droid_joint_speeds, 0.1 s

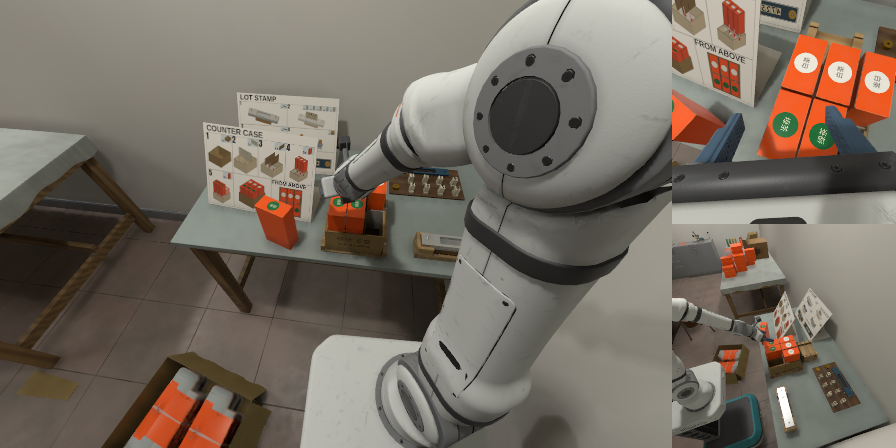R joints -25 7 134 -116 7 119, 518 190 256, 64 19 -74, 32 -95 4, 85. Torso joints 485. Base. Camera -1 156 750, 62 5 -78, 8 -100 0

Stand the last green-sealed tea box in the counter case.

[-0.06, 0.10, -0.18, -0.56, -0.50, 0.10, 0.22, 0.000, 0.000, 0.000, 0.00]
